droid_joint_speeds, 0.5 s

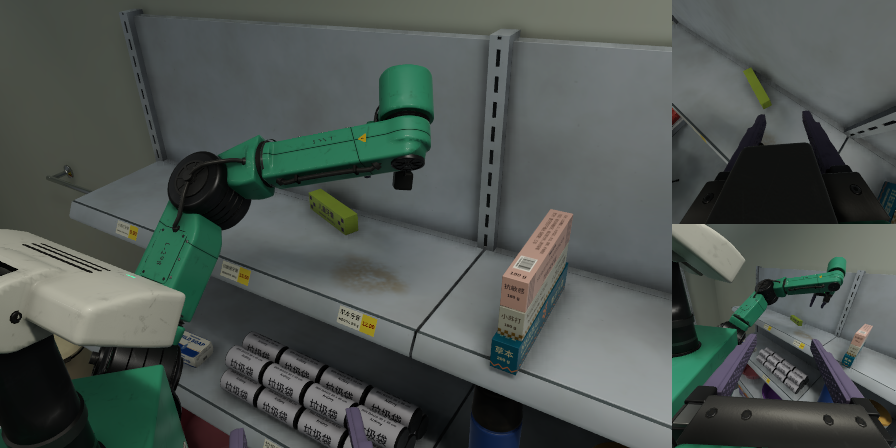R joints 45 34 10 124 -58 83 -13, 265 -74 1450, 3 100 -7, 100 -2 3, 80. L joints 149 42 -129 80 84 -115 98, 466 442 1425, 5 69 -73, 100 -6 0, 54. Torso joints 887. Camera 270 -378 1810, 11 86 -50, 98 -17 -7

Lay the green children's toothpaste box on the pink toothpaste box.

[0.00, 0.00, 0.00, 0.00, 0.00, 0.00, 0.00, 0.00, -0.03, 0.29, -0.35, -0.13, -0.19, 0.01, 0.22, 0.33, 0.001]
